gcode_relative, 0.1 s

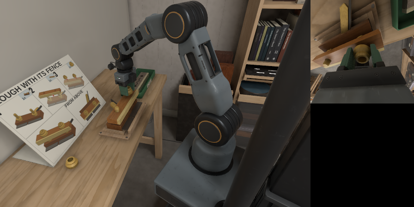R 510 -68 125, 0 0 -100, 10 -99 0, 42. Base. Camera -30 461 580, 47 -66 -59, -82 -57 -2

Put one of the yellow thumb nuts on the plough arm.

G91 G1 X0.0 Y0.0 Z0.0 A0.0 B0.0 C6.9 S56.8
